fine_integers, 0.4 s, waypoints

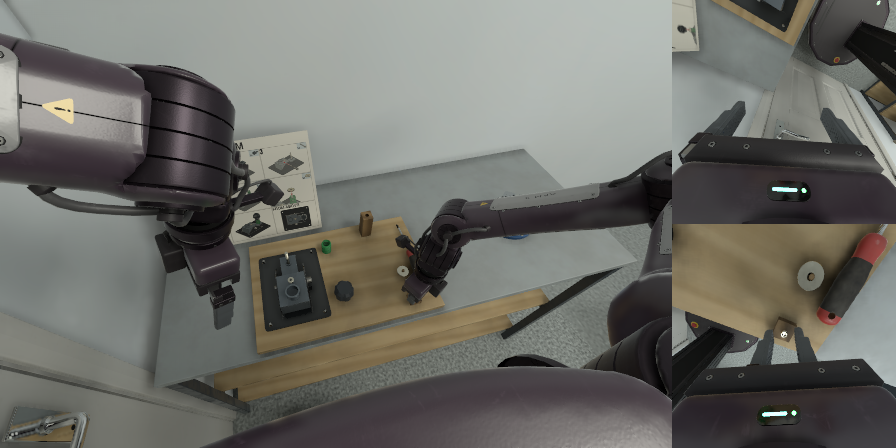R 364 -310 51, 0 0 -100, 44 -90 0, 30. L 354 100 373, -2 28 -96, -95 -30 -6, 110. Base. Head -17 52. Camera 127 -24 750, 58 -17 -79, -29 -96 0
36355,-31009,5064,-30593,-7136,-43,2964,35374,10025,37288,-23539,17115,2776,11000,0,0,0,-2905,9126

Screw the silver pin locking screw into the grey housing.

36321,-30954,5051,-30580,-7090,-3,0,35338,10043,37296,-23540,17117,2773,11000,0,2,2,-2899,9125
